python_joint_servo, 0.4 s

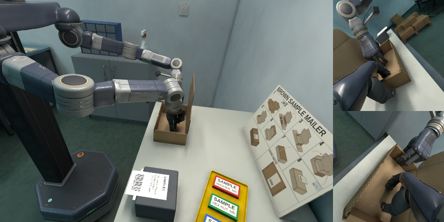R joints 12 82 -93 41 105 -63 -65, 636 -66 827, 11 -23 -97, 8 97 -23, 41, tips 15 18 124, 24 75 126, 7 75 125, -10 40 66, -21 39 59. L joints 21 74 -82 37 119 -70 -82, 625 90 835, 3 -14 -99, -6 99 -14, 26, tips 15 -25 124, 24 -65 125, 6 -66 125, -10 -41 58, -22 -41 53. Torso joints 522. Base. Camera 625 -649 1319, -3 83 -56, 99 8 6
right.servo_j([0.212, 1.424, -1.629, 0.718, 1.832, -1.105, -1.129])
right.gripper.move(0.041)
right.move_thumb(0.015, 0.018, 0.124)
right.move_index(0.024, 0.075, 0.126)
right.move_middle(0.007, 0.075, 0.125)
right.move_ring(-0.010, 0.040, 0.066)
right.move_little(-0.021, 0.039, 0.059)
left.servo_j([0.365, 1.300, -1.424, 0.642, 2.076, -1.222, -1.439])
left.gripper.move(0.026)
left.move_thumb(0.015, -0.025, 0.124)
left.move_index(0.024, -0.065, 0.125)
left.move_middle(0.006, -0.066, 0.125)
left.move_ring(-0.010, -0.041, 0.058)
left.move_little(-0.022, -0.041, 0.053)
torso.move(0.522)
base.move(0.000, 0.000, 0.000)

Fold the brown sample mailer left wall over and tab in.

right.servo_j([0.209, 1.422, -1.628, 0.710, 1.833, -1.106, -1.134])
right.move_middle(0.006, 0.075, 0.125)
left.servo_j([0.358, 1.297, -1.422, 0.626, 2.078, -1.226, -1.445])
left.gripper.move(0.042)
left.move_thumb(0.015, -0.018, 0.124)
left.move_index(0.024, -0.075, 0.125)
left.move_middle(0.006, -0.074, 0.125)
left.move_ring(-0.010, -0.040, 0.070)
left.move_little(-0.022, -0.040, 0.058)
